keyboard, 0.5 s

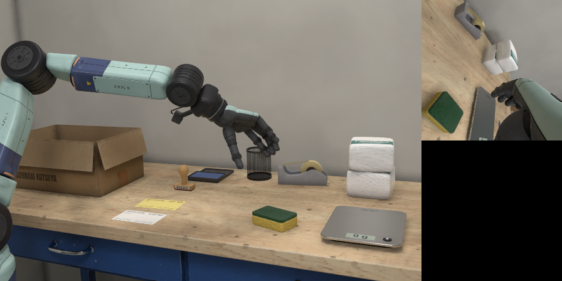R 92 265 1116, 41 86 -30, 69 -7 72, 95, tips 15 -8 124, 21 102 125, 4 102 125, -13 102 122, -27 98 106. Camera 1338, -1 19 98, 100 4 0

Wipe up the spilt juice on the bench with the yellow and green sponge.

esc
